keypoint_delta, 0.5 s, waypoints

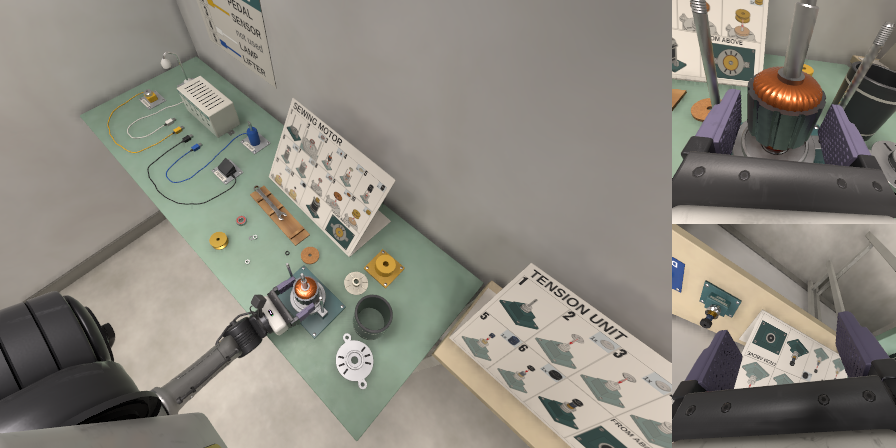R 479 623 -311, 12 98 13, -99 13 -2, 94. L -93 813 236, 79 0 61, 61 1 -79, 77. Base. Head 45 61. Camera 1731, 0 88 48, 100 0 0

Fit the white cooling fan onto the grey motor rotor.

R500500500 L467497475499500500499500500 B500500500
